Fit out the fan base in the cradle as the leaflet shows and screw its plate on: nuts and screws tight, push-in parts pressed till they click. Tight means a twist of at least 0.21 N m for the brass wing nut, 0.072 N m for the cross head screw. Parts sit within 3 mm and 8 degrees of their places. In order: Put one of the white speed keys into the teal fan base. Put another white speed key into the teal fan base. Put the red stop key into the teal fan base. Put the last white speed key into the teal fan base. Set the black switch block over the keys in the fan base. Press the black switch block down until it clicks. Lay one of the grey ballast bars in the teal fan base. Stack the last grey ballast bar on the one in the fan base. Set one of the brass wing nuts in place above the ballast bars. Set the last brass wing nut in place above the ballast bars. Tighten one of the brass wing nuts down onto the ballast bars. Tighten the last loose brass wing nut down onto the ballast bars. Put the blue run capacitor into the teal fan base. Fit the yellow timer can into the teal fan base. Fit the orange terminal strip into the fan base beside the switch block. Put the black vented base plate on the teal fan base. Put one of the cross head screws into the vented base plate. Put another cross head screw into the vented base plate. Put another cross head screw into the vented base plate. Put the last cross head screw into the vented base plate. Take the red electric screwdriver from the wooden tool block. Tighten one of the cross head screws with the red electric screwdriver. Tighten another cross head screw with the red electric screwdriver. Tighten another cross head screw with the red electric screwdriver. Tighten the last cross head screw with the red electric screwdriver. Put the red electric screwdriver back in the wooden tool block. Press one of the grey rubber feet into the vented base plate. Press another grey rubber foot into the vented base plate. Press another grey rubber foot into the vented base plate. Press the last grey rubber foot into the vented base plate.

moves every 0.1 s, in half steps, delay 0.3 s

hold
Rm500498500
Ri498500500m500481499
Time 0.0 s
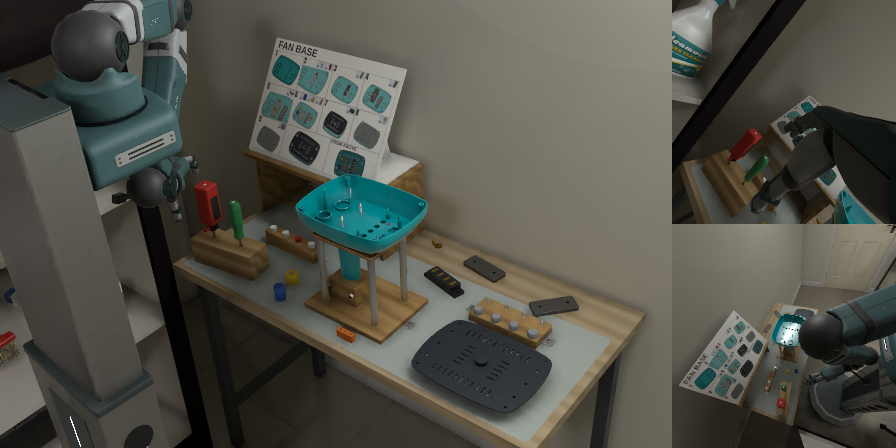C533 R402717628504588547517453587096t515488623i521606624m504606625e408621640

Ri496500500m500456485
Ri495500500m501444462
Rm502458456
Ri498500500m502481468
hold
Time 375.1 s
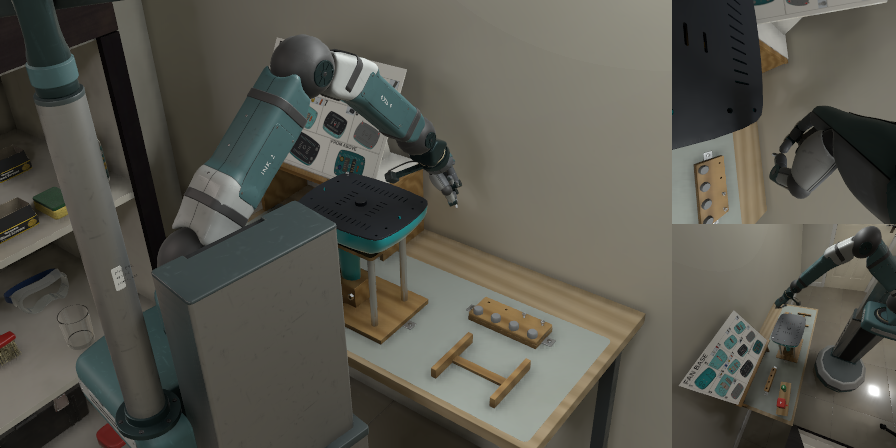C533 R546725616541590484516510598000t518534607i519553608m506545563e477617545

R472534511
R490522506
hold
hold
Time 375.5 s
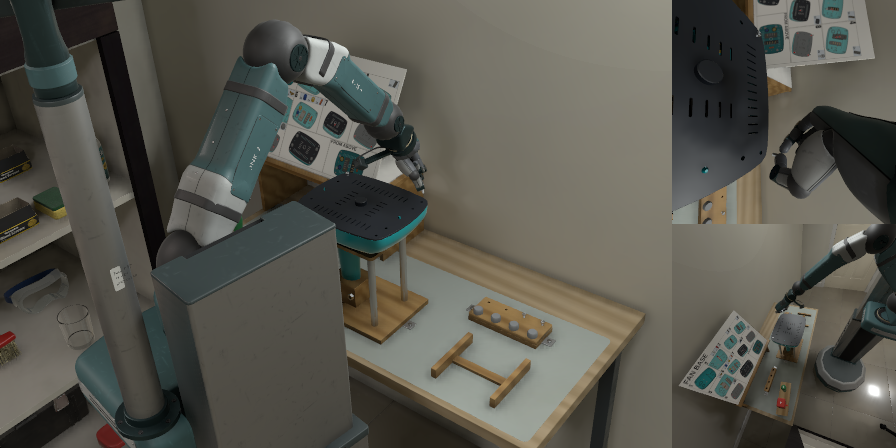C533 R530721621542590487506511599000t518534607i519553608m506545563e470611545

R498498501500500500500
hold
R500500500
hold
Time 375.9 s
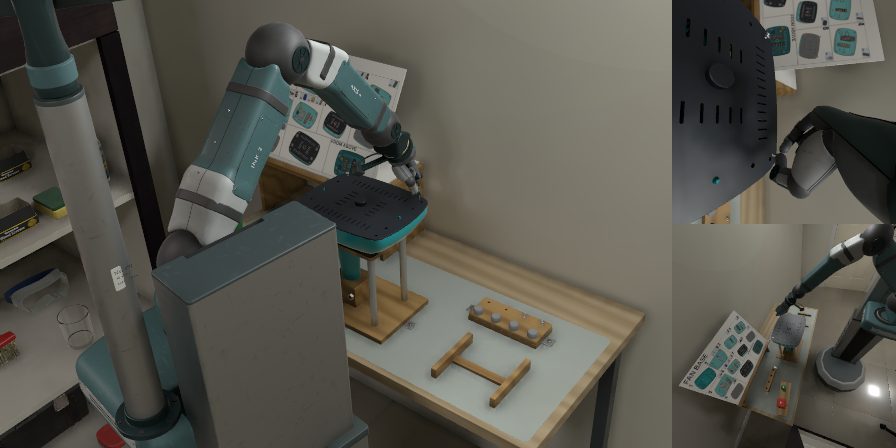C533 R529723622542590488506511599000t518534607i519553608m506545563e470613547

hold
R502500499499496496500
R503502497497490493500i501495497
R502504495494486490500
R502504495493482488500
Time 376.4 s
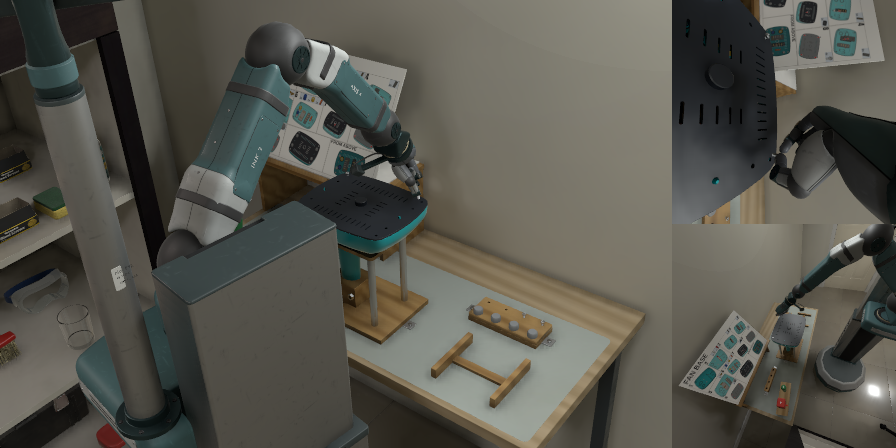C533 R529723622541590488506511599000t518534607i519553608m506545563e470613547

R502504495494486490500
hold
R502502499
R503502501
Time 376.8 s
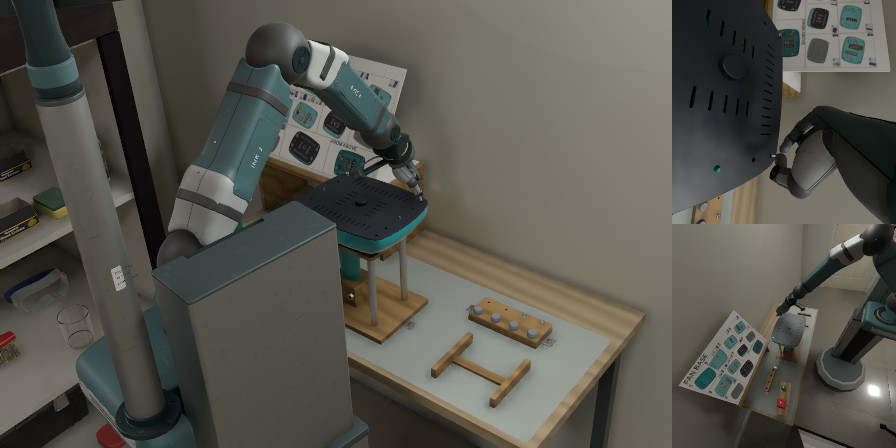C533 R529724621549587489497515599000t517534607i519553608m506545563e470613547

hold
R500502500
R500502500
R501502502
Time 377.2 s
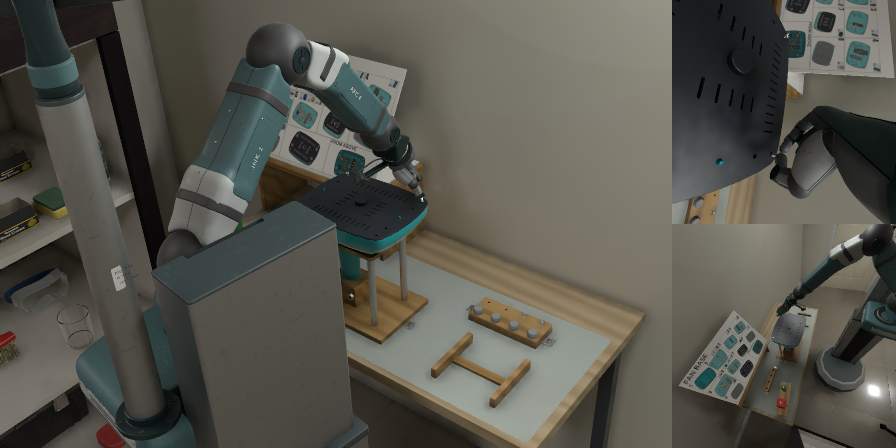C533 R530725621551585489494516599000t517534607i519553608m506545563e470613547

hold
R500502500
hold
R497504499
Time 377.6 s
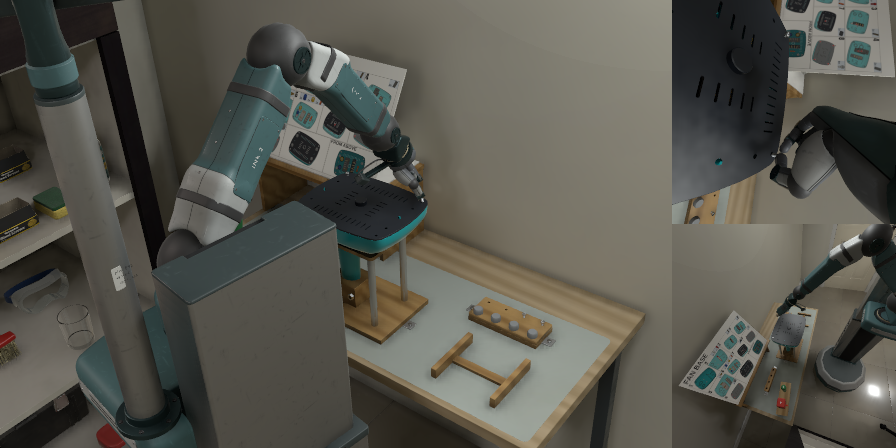C533 R530725621551585489494516599000t517534607i519554608m506545563e470613547

R500500500
hold
hold
hold
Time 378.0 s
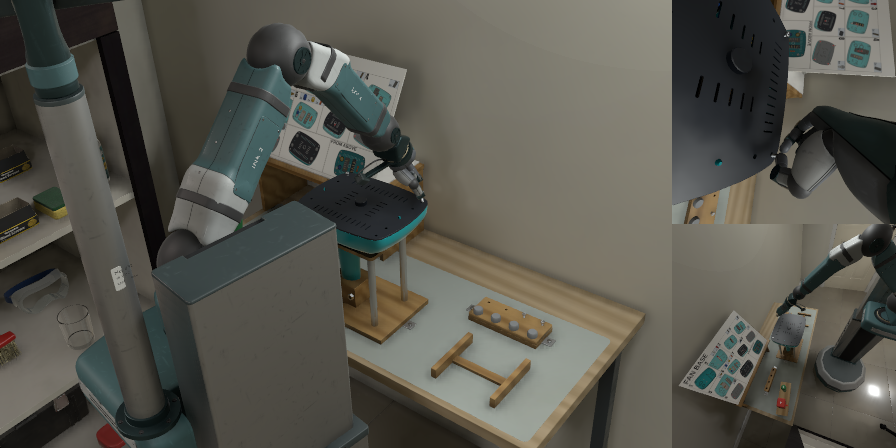C533 R530725621551585489494516599000t517535606i519554608m506545563e470613547

hold
hold
R493494503500498500500
R483490507
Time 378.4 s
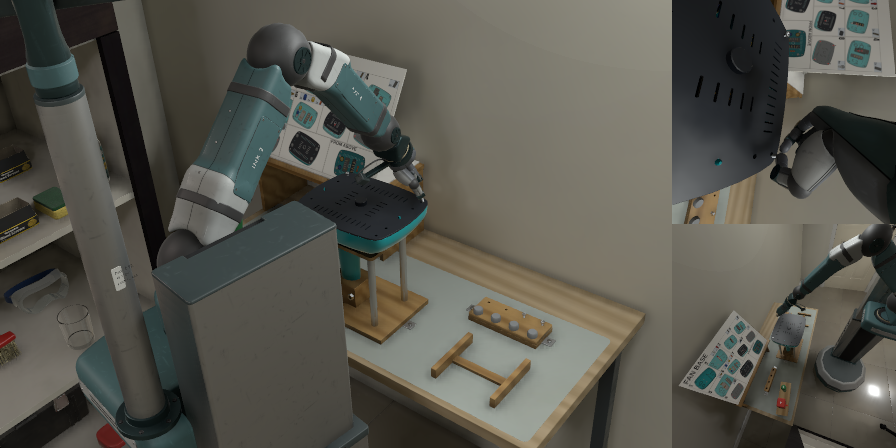C533 R530725621551585489494516599000t517535606i519554608m506545563e470613547

R487492505500498500500
hold
hold
hold
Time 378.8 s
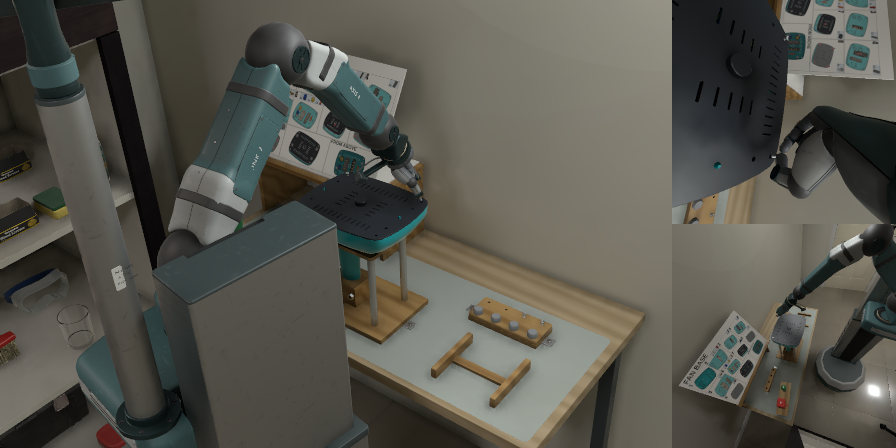C533 R528724622551585490493516599000t517535606i519554608m506545563e469612547

hold
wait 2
R500500500503506503500
R500498500509514507500
R500498500513520510500
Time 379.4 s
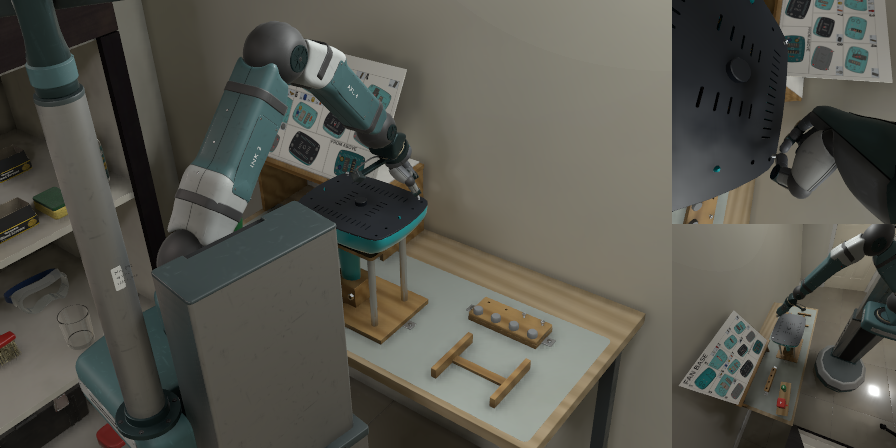C533 R528724622551585490493516598000t517535606i519554608m506545563e469612547

R500498500515522511500
R502500499514520509500
R502500499510516509500
R500500500506510504500
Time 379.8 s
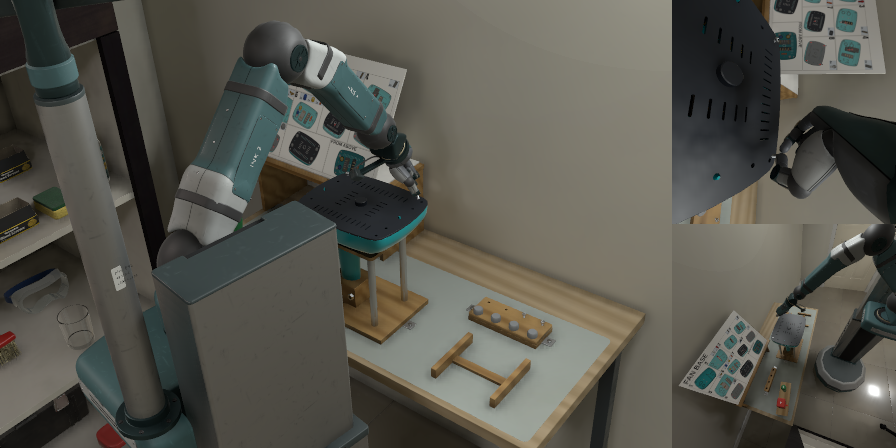C533 R528723622546588490501510599000t517535606i519554608m506545563e469612546

R500500500
R500500500500500500500
hold
hold
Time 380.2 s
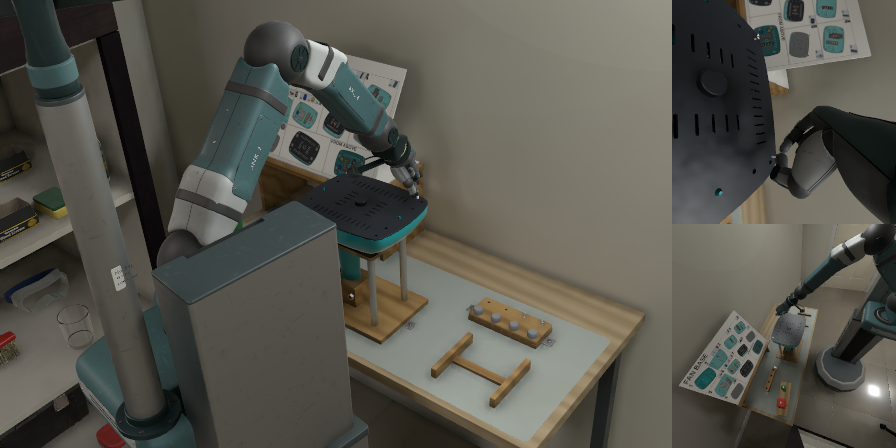C533 R528723622540591492513503599000t517535606i519554608m506545563e469612546

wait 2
R501500497497498499500
R505502496497496497500
R508504493495494498500
R508504493492494497500
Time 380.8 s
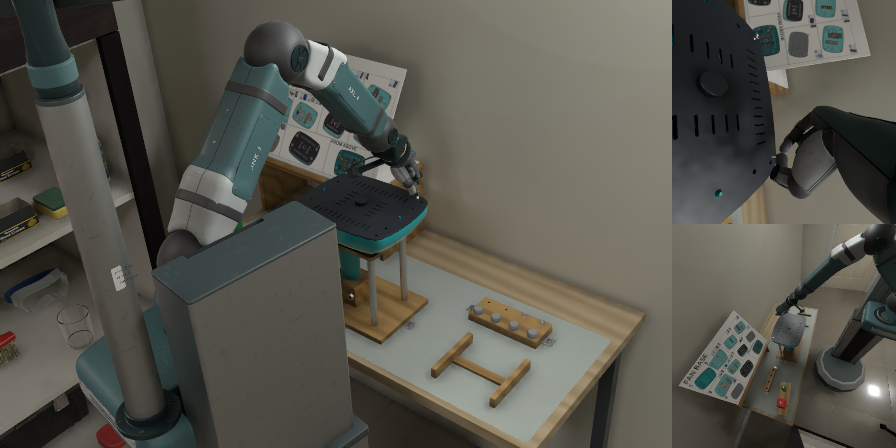C533 R528723622540591492513503599000t517535606i519554608m506545563e469612546

R507504495
R498498501500500500500
R496496501
hold
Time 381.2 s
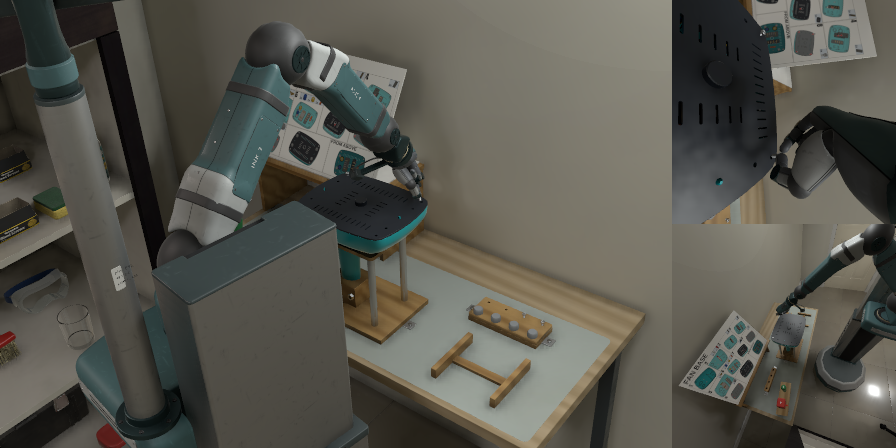C533 R529724621542590490509507599000t517535606i519554608m506545563e470612546

hold
hold
hold
R501500497499498498500
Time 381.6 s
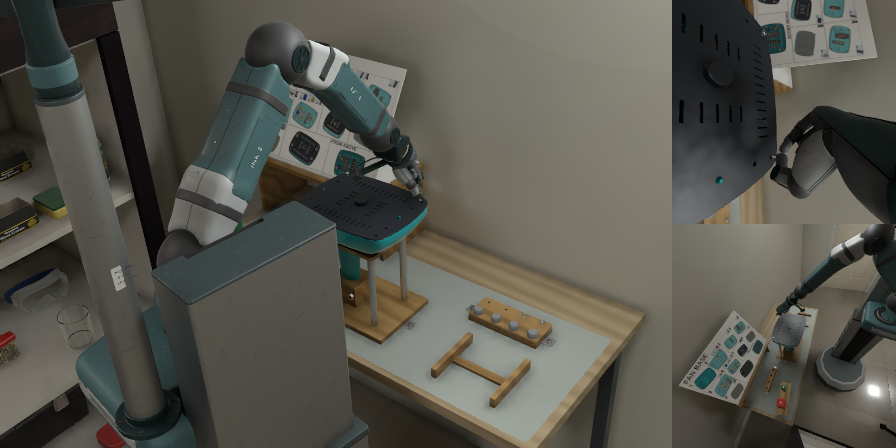C533 R529724621542590490509507599000t517535606i519554608m506545563e470612546

R503502497497498499500
R506502498
R504502500
R503502501
R501502502
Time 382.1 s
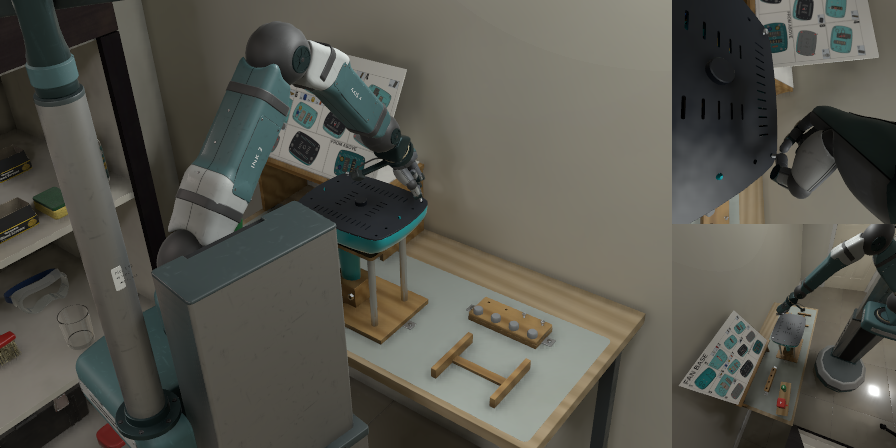C533 R530724620542590490508508599000t517535606i519554608m506545563e470612546

R501502502
hold
R500502500
hold
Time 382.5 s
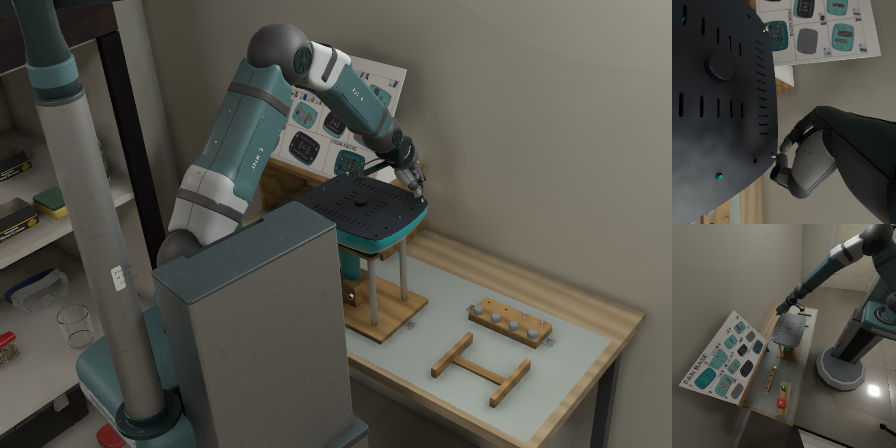C533 R530725620542590489508508599000t517535606i519554608m506545563e471613546

R502502499t502507497i502493496
R500500500
R500500500
hold
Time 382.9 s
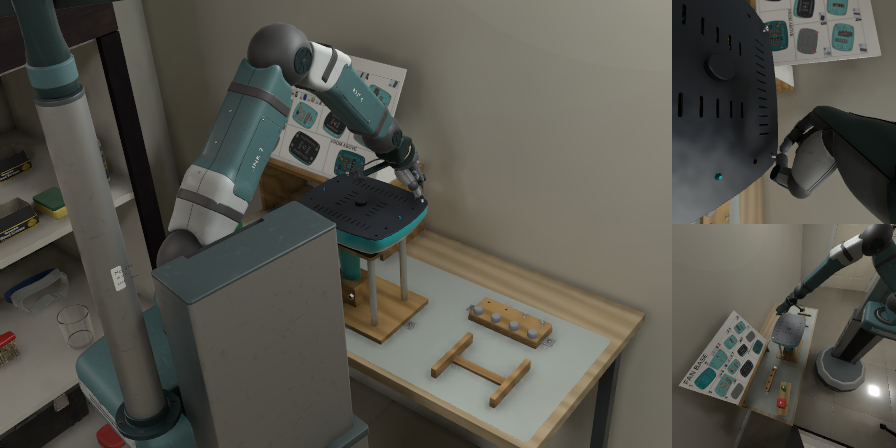C533 R530725621543590490508508599000t517535606i519554608m506545563e471613546

hold
hold
hold
R500502500
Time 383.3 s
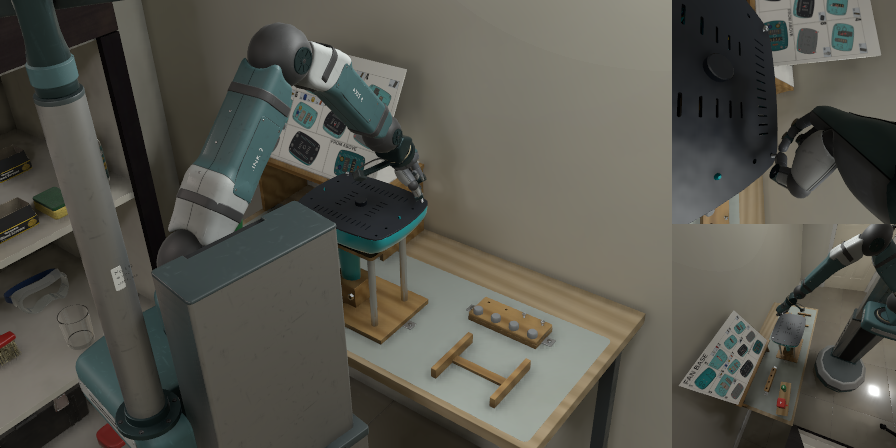C533 R530725621542590489508508599000t518535606i521553608m506545563e471613546

R498502501502500499500
hold
hold
R501504502
Rt501506497i499494496
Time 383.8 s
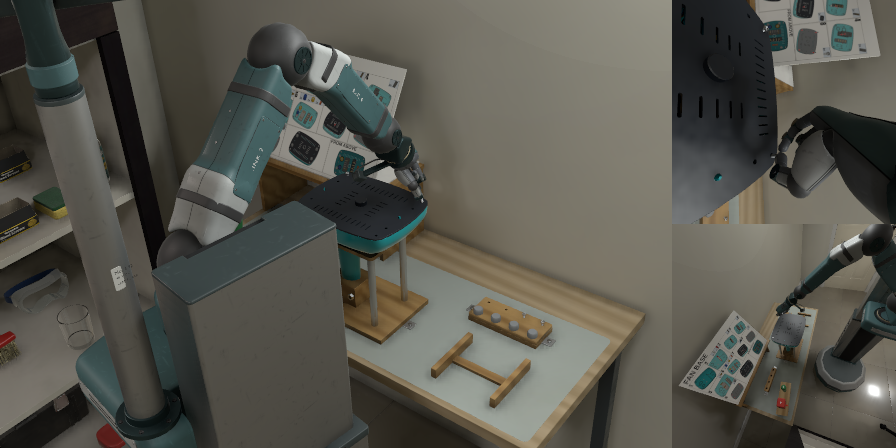C533 R530725621543590490508507599000t518535606i521553608m506545563e471613546

R500500500i499493496
R502500499t502507497i500493496
hold
Rt501507497
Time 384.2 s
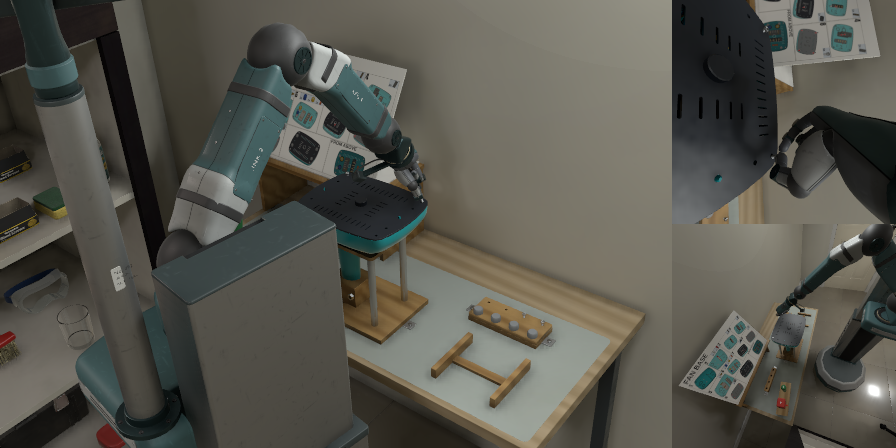C533 R530725621543590490508507599000t518535606i519554608m506545563e471613546

hold
hold
R499500503
R491496506
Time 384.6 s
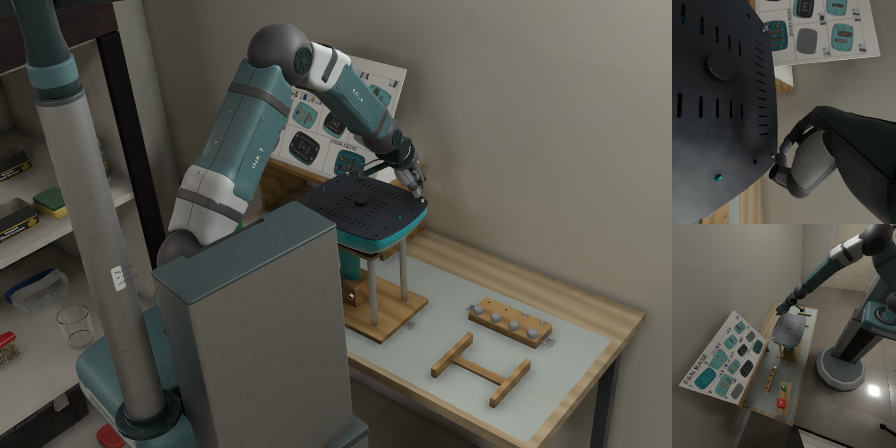C533 R530725621543590490508507599000t519534607i519553608m506545563e471613546

R485492510501498502500
R488492507
hold
hold
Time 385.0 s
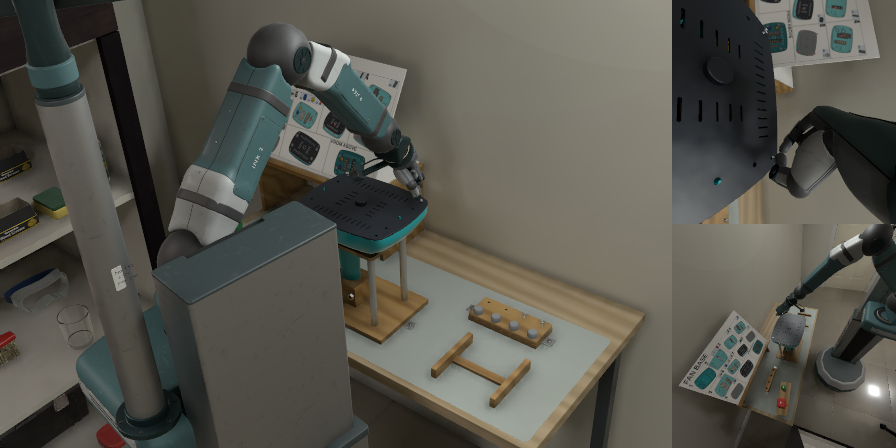C533 R529724622543590490508507599000t519534607i519553608m506545563e470613546

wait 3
R500500500
hold
hold
R502500499
R505502496499502503500
R508502493500506504500
R510502492500506504500
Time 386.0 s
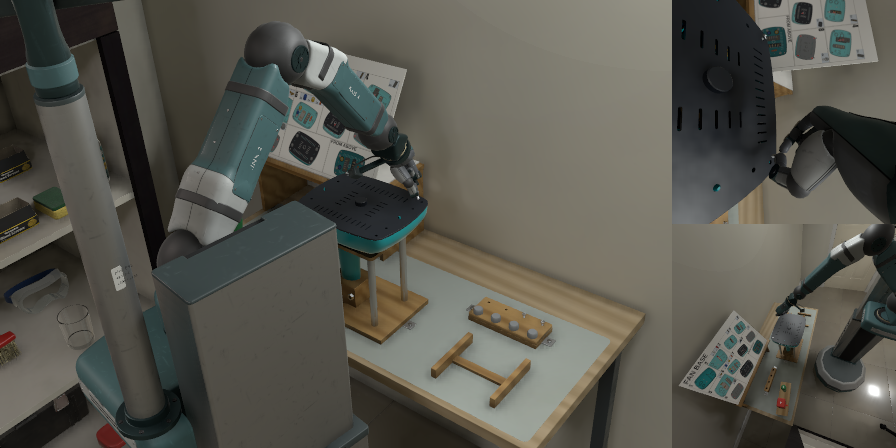C533 R528724622542590491507507599000t519534607i519553608m506545563e469612546

R508502493499504503500
R505502496
R502502499
R500502500
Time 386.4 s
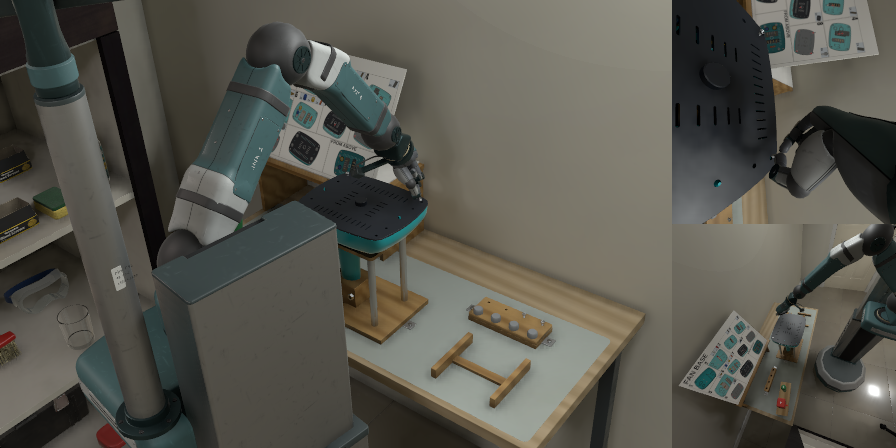C533 R529724621540591489510508599000t519534607i519553608m506545563e470613546

R500500500
hold
hold
hold
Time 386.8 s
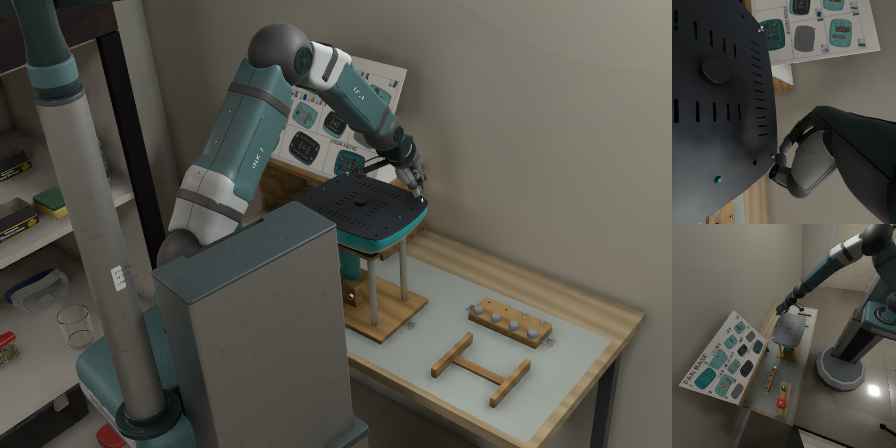C533 R530725621539591488511508599000t519534607i519553608m506545563e471613546

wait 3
R499500498501502502500
hold
hold
R500502500
hold
R503502501
hold
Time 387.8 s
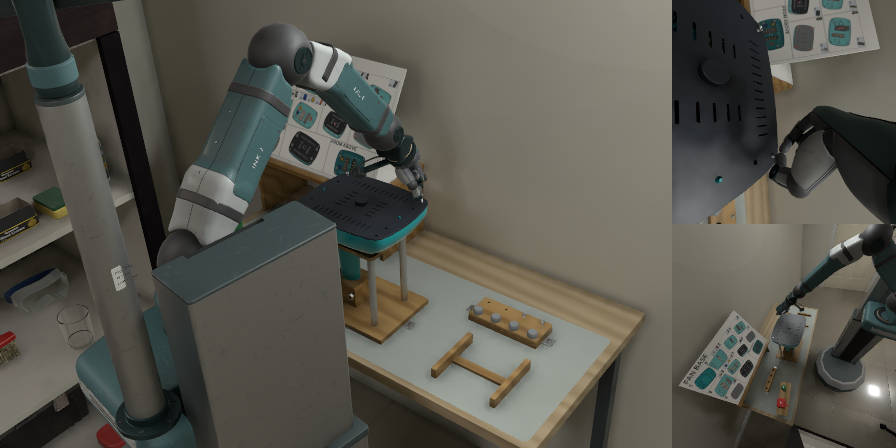C533 R530725620539591488512508599000t519534607i519553608m506545563e471613546

R500502500
Rt499507497
hold
R500502500
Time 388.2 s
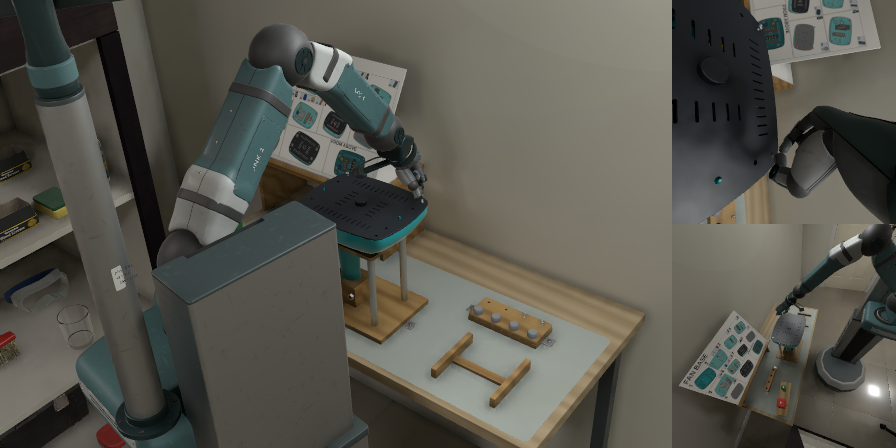C533 R530725620539591488512508599000t519534607i519553608m506545563e471613546

R500504500
hold
R499504498
R499506498
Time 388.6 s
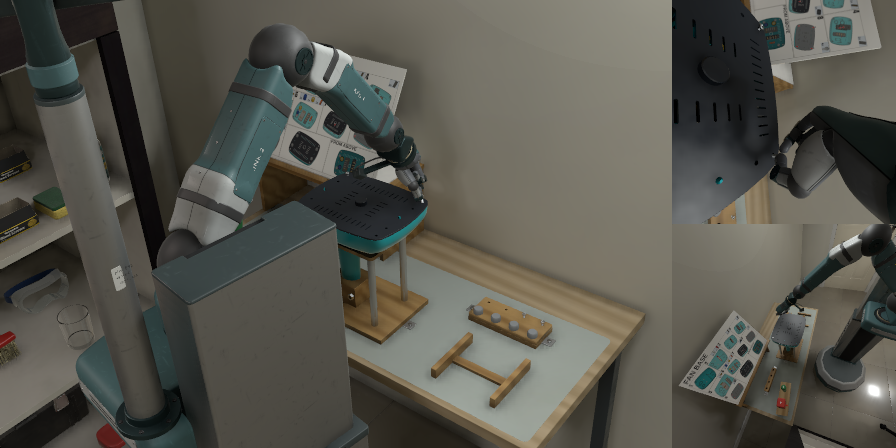C533 R530725620539591488512508599000t517534607i519553608m506545563e471613547

R500500500
hold
hold
hold
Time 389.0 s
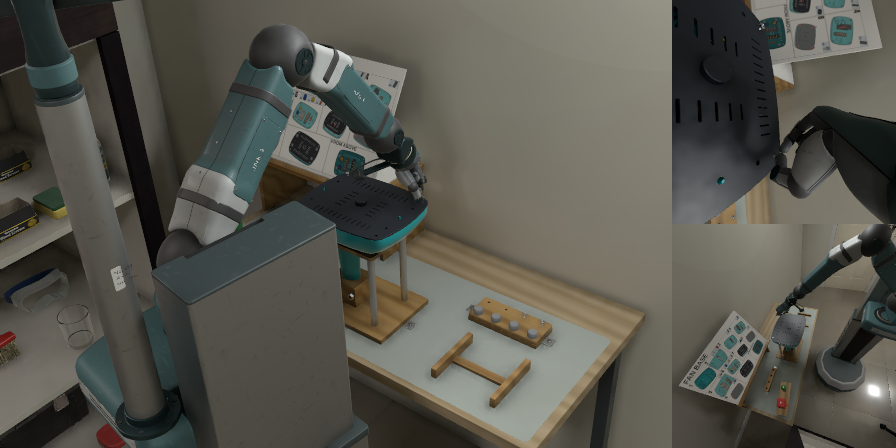C533 R530726620539591488512508599000t517534607i519553608m506545563e471613547

hold
hold
R502500499
R503502501
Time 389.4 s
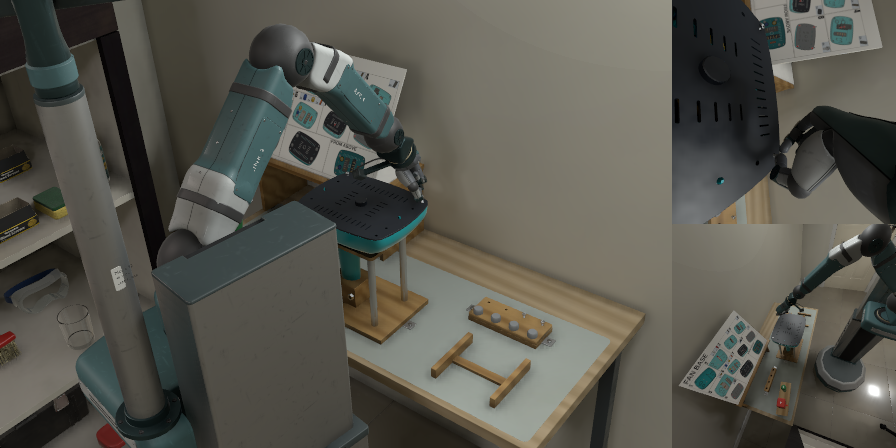C533 R530726620539591488512508599000t517534607i519553608m506545563e471613547

R501502502
R498502501
R497502499
Rt501508496
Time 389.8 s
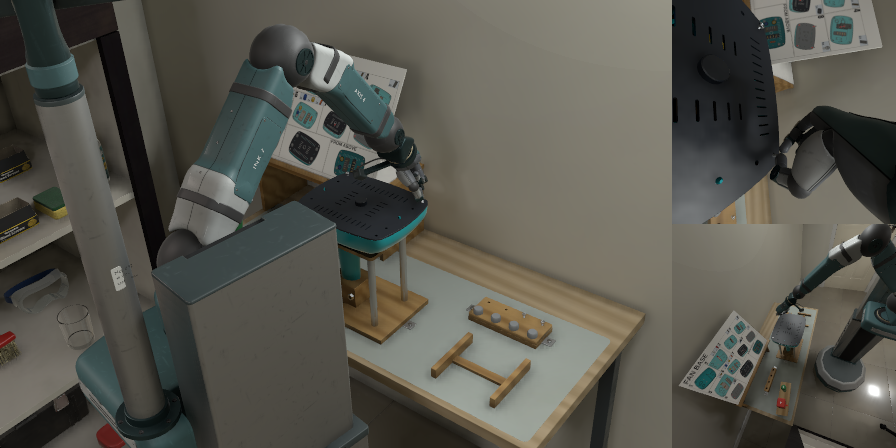C533 R530726621539591488512508599000t517534607i519553608m506545563e471614547

R499502496
R501502497
R504502499
hold
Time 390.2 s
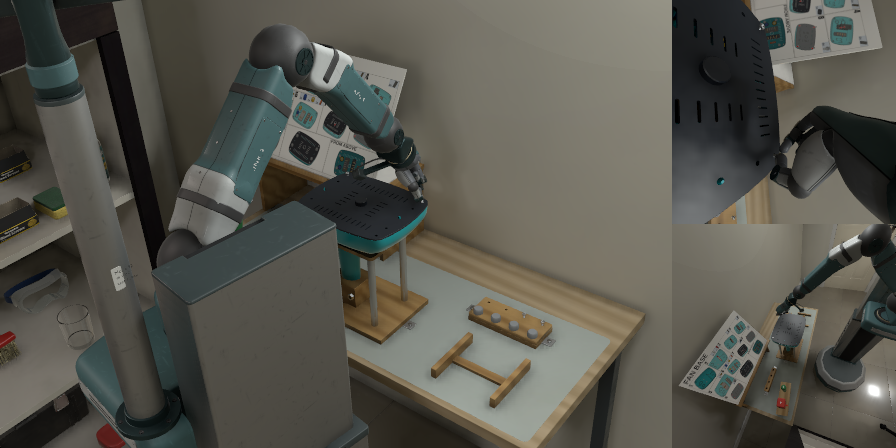C533 R530726620539591488512508599000t517534607i519553608m506545563e471613547

R503500501
R501500502
hold
R498504501
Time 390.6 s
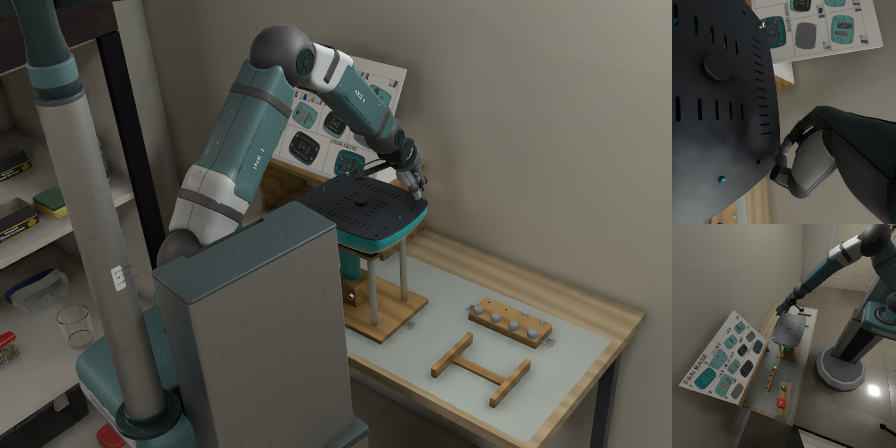C533 R530726620539591488512508599000t517534607i519553608m506545563e471614547

R500506500
R500506500
R500504500
R499504498
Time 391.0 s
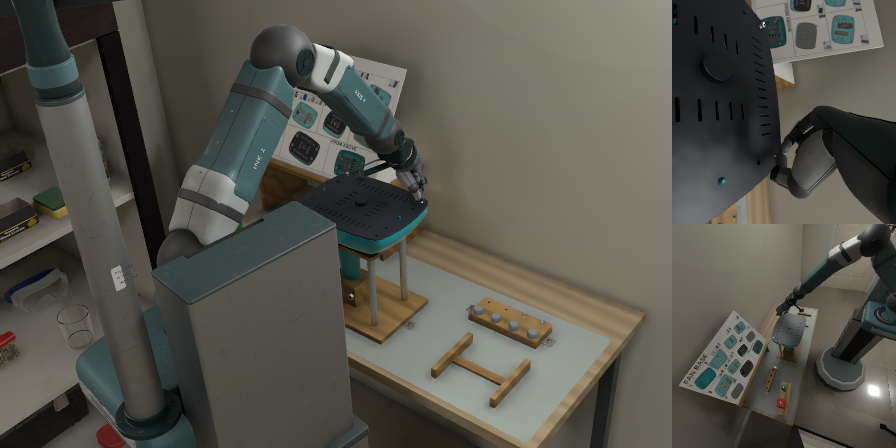C533 R530727620539591488512508599000t517534607i519553608m506545563e471614547

R499504498
R499504498500500500500
hold
hold
R499502498t501504498i501496498
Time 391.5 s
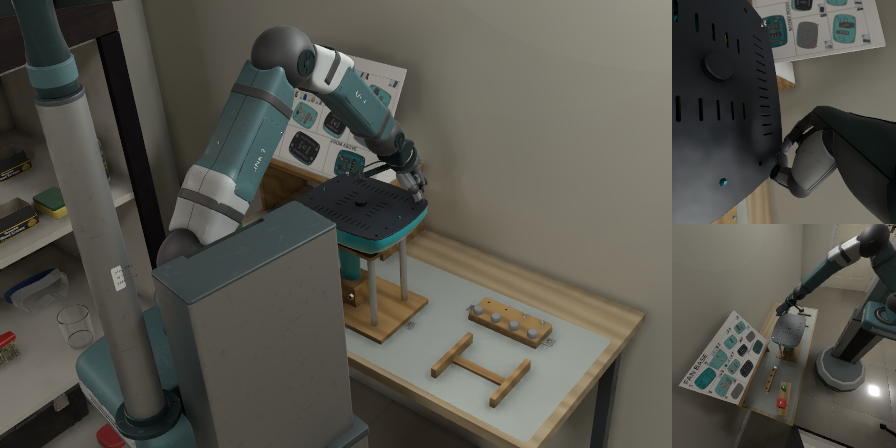C533 R530727621539591488512508599000t517535607i519554609m506545563e472614547

R500500500t500501500i500499500
Rt500498500i500502500
Rt500495500i499505500
R500494500t500491501i499511499m500499503
R500486500t500496500m500499506
R499476498i499505500m500500507
R499474498m500500506
R500482500m500500506
hold
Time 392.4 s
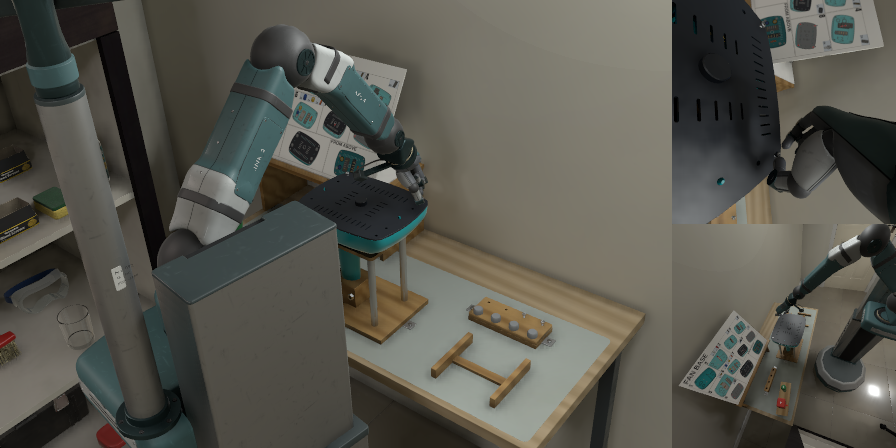C533 R530726621539591488512508599010t517528607i518563608m506544565e471614547

hold
R500500500
R504498499
R527490492500504500500
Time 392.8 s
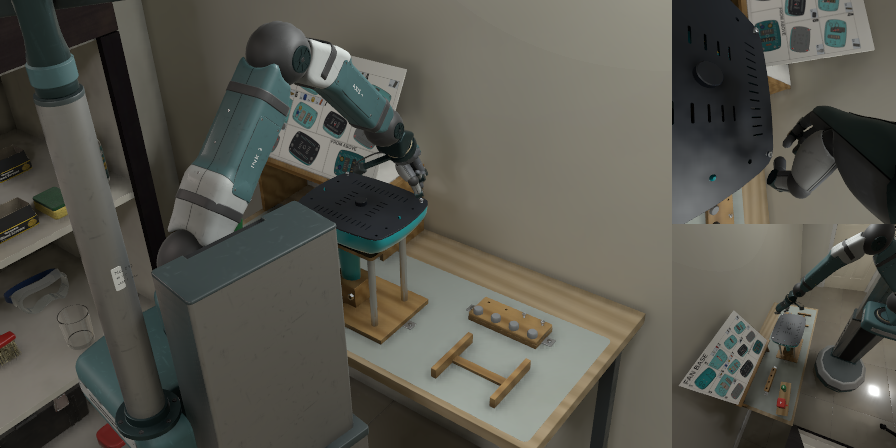C533 R530722620539591488512508599009t517530607i517564608m506543573e470612545

R551490482500508500500
R570514475500512500500
R576544470498512501500
R577564468497512499500
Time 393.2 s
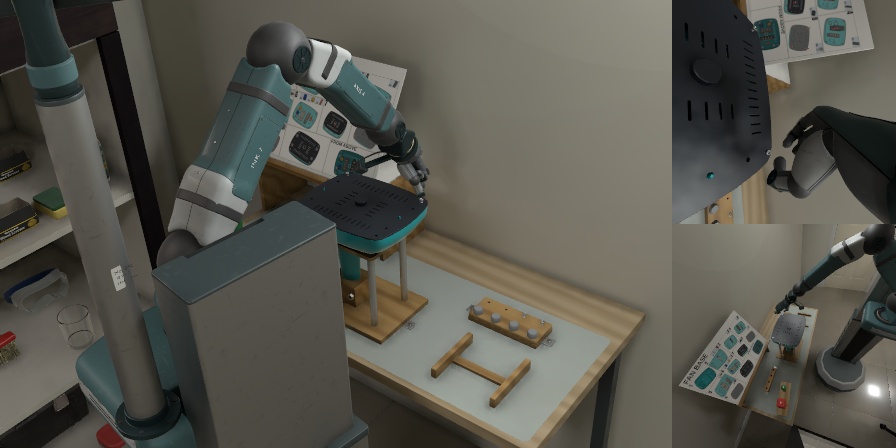C533 R532722620539591488513508599009t517530607i517564608m506544574e471612545

R576570468499510498500
R572570470499510498500
R570572470499510498500
R567576469499510498500
